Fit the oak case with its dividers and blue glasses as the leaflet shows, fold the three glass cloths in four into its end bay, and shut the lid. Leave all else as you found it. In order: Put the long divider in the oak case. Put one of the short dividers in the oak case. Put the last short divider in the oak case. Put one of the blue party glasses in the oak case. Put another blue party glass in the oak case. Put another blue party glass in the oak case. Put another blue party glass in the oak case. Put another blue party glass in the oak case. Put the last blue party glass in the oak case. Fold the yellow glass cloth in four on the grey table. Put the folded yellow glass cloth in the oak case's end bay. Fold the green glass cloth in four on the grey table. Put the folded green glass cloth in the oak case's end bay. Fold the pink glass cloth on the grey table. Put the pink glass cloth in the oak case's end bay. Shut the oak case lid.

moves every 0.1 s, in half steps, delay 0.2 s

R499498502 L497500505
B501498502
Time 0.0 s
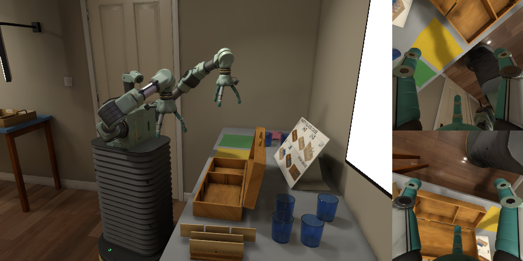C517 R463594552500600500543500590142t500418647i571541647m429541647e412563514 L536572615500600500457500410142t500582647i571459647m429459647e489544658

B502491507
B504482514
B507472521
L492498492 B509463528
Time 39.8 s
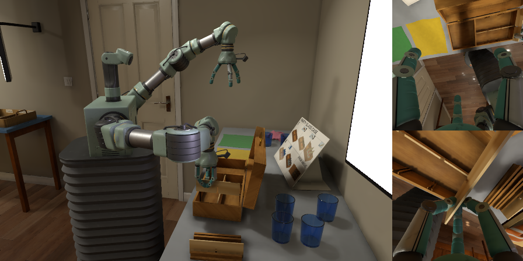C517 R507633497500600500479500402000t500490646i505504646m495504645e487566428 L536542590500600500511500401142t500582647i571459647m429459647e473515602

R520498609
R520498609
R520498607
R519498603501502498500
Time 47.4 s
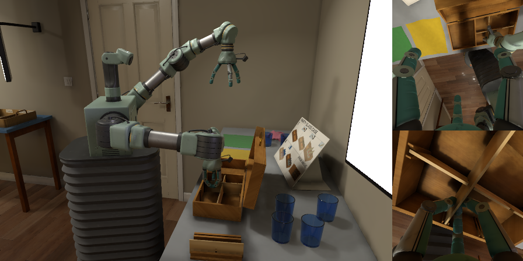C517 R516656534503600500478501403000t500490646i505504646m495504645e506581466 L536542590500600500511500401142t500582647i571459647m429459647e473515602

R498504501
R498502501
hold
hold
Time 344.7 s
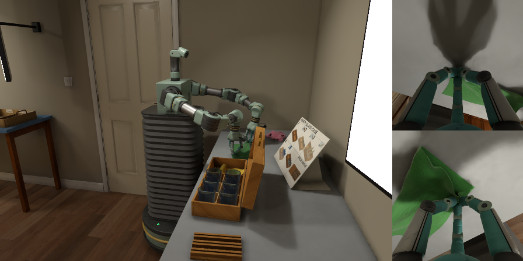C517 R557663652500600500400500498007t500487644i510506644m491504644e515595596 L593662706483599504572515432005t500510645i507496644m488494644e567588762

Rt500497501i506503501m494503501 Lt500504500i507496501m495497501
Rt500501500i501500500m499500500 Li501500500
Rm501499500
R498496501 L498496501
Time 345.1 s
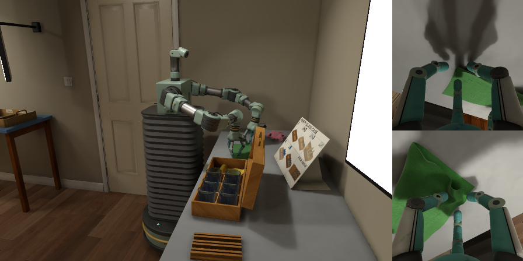C517 R557663652500600500400500498042t500471647i525514647m475514647e515595596 L593662706484599504572515432041t500529647i525486646m475486647e567588762

L498494501
R498494501
hold
L497494503
R499496502
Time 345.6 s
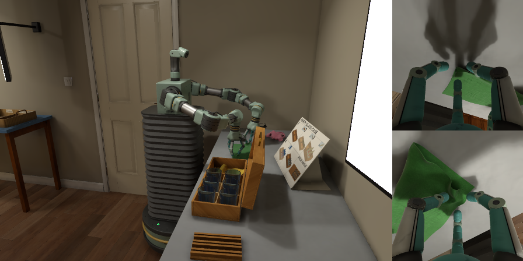C517 R557662652500600500400500498041t500472647i525514646m475514647e515595596 L593662706484599504572515432041t500528647i525486646m475486647e567588762

hold
hold
R499492502500498500500 L498494501
R498486501 L498490501499500498500
R499474502500496500500 L496484501498498494500
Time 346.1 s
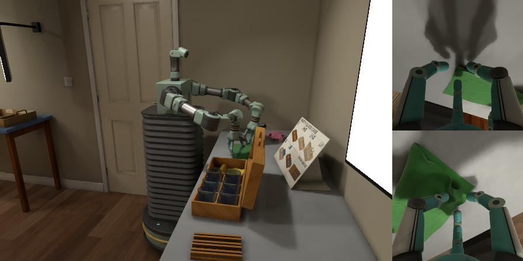C517 R557662652500600500400500498041t500472647i525514646m475514647e515595596 L593662706484599504572515432041t500528647i525486646m475486647e567587763

R499462502500496500500 L497478503497498488500
R502452508500492500500 L495468505496500485500
R504448513500486500500 L496460509495502483500
R508450523500478500500 L492454515495504483500
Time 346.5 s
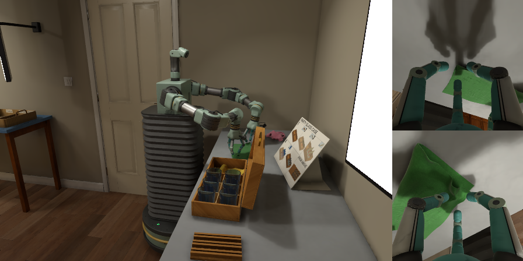C517 R557659652500600501400500496041t500472647i525514646m475514647e515593596 L593660705486599503573513432041t500528647i525486646m475486647e567587764

R513454532500470500500 L491450526496506485500
R517460539498462501500 L487446535496510487500
R519464546498458501500 L486442546497512490500
R520466550500456500500 L484442552498516494500
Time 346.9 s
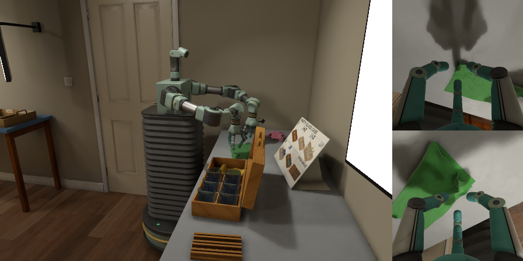C517 R558652655500600501401500487041t500472647i525514646m475514647e518588597 L592654707495600501572504431041t500528647i525486646m475486647e567583771

R520468550500456500500 L483442557499518498500
R519468546499460498500 L484448552500518500500
R518472541499464498500 L484456546500514500500
R513478532500472500500 L487468535500510500500
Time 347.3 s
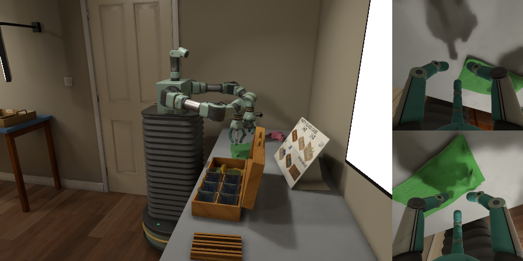C517 R562647662500600500407500464041t500472647i525514646m475514647e524583603 L591645715500600500567500426041t500528647i525486646m475486647e567576780

R508484523500480500500 L490478524500506500500
hold
L497492505
hold
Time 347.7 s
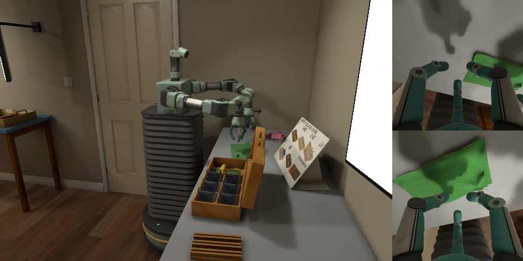C517 R565643668500600500415500448041t500472647i525514646m475514647e528579608 L589640721500600499561500421041t500528647i525486646m475486647e565572788

hold
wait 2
R499502502500496500500t500495500i504502500m496502500
R499506504500494500500
R500516508500488500500
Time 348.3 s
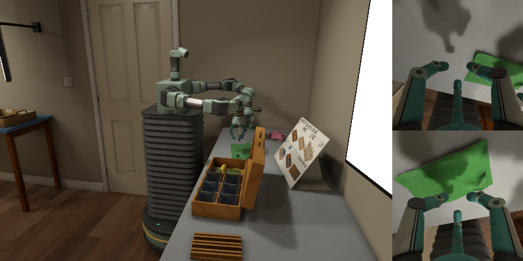C517 R565643668500600500415500447041t500472647i525514646m475514647e528579609 L589639722500600500561500421041t500528647i525486646m475486647e565572788

R501524512500482500500
R501534516502474499500
R502542522502468499500
R503548524502466499500
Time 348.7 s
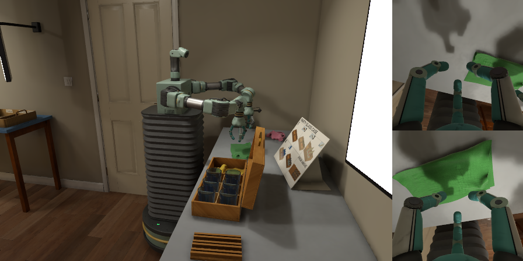C517 R565646669500600500419500441050t500467647i528516646m472516647e529581610 L589639722500600500561500421041t500528647i525486646m475486647e565572788

R503550526500464500500
R502544522500468500500
R503538518500472500500
R500528515499478498500
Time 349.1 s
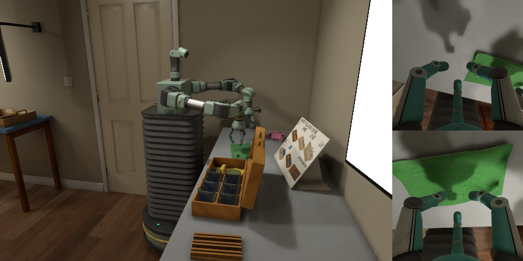C517 R566653673499600500431500427050t500467647i529516646m472516647e531585614 L589639722500600500561500421041t500528647i525486646m475486647e565572788

R500520508499486498500
hold
R499502502
hold
